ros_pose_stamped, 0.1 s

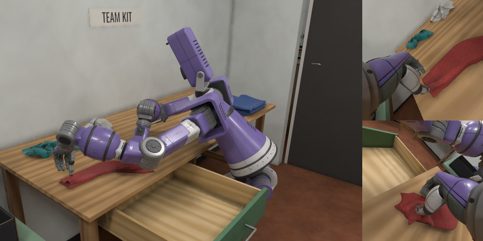R 336 280 852, 0 0 -100, 3 100 0, 40, tips 15 19 124, 21 74 125, 4 74 125, -13 75 121. L 575 467 867, 0 0 -100, -76 65 0, 40, tips 15 -19 124, 21 -74 126, 4 -74 125, -13 -74 121. Base. Camera -69 1446 1491, 19 -92 -35, -98 -21 3
right_pose: {position: {x: 0.3359, y: 0.2798, z: 0.8524}, orientation: {x: 0.015, y: 1.000, z: -0.002, w: 0.002}}
right_gripper: {position: 0.0399}
right_thumb: {thumb_x: 0.0150, thumb_y: 0.0191, thumb_z: 0.1245}
right_index: {index_x: 0.0211, index_y: 0.0740, index_z: 0.1250}
right_middle: {middle_x: 0.0039, middle_y: 0.0740, middle_z: 0.1251}
right_ring: {ring_x: -0.0126, ring_y: 0.0748, ring_z: 0.1214}
left_pose: {position: {x: 0.5754, y: 0.4667, z: 0.8670}, orientation: {x: 0.419, y: -0.908, z: -0.001, w: 0.001}}
left_gripper: {position: 0.0396}
left_thumb: {thumb_x: 0.0150, thumb_y: -0.0192, thumb_z: 0.1245}
left_index: {index_x: 0.0211, index_y: -0.0738, index_z: 0.1257}
left_middle: {middle_x: 0.0036, middle_y: -0.0738, middle_z: 0.1252}
left_ring: {ring_x: -0.0125, ring_y: -0.0742, ring_z: 0.1213}
base: {forward: 0.0000, left: 0.0000, turn_left: 0.000}

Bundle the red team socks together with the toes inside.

right_pose: {position: {x: 0.3359, y: 0.2798, z: 0.8524}, orientation: {x: 0.094, y: 0.996, z: -0.002, w: 0.002}}
right_thumb: {thumb_x: 0.0148, thumb_y: 0.0189, thumb_z: 0.1242}
right_ring: {ring_x: -0.0125, ring_y: 0.0748, ring_z: 0.1212}
left_pose: {position: {x: 0.5754, y: 0.4667, z: 0.8710}, orientation: {x: 0.427, y: -0.904, z: -0.001, w: 0.001}}
left_gripper: {position: 0.0401}
left_thumb: {thumb_x: 0.0151, thumb_y: -0.0193, thumb_z: 0.1245}
left_index: {index_x: 0.0211, index_y: -0.0736, index_z: 0.1257}
left_middle: {middle_x: 0.0035, middle_y: -0.0740, middle_z: 0.1252}
left_ring: {ring_x: -0.0126, ring_y: -0.0743, ring_z: 0.1213}
base: {forward: -0.0001, left: -0.0001, turn_left: 0.000}
